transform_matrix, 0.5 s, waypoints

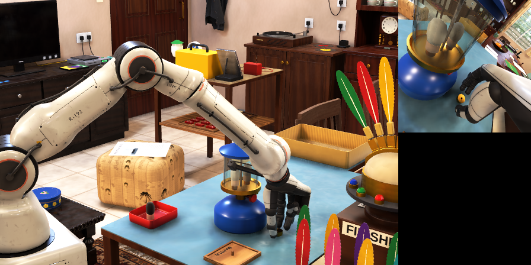R 764 -120 808, -1 0 -100, 92 40 -1, 44, tips 21 34 176, 34 100 179, 8 99 178, -14 57 94, -30 55 85. Camera -313 -1223 1549, 56 77 -29, 81 -59 0
matrix: -0.395 0.919 -0.013 0.764 0.919 0.395 0.002 -0.120 0.007 -0.011 -1.000 0.808; gripper: 0.044; thumb: 0.021 0.034 0.176; index: 0.034 0.100 0.179; middle: 0.008 0.099 0.178; ring: -0.014 0.057 0.094; little: -0.030 0.055 0.085

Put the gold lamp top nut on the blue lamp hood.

matrix: -0.394 0.919 -0.009 0.764 0.919 0.394 0.001 -0.120 0.004 -0.007 -1.000 0.801; thumb: 0.022 0.033 0.176; index: 0.034 0.099 0.177; ring: -0.014 0.058 0.093
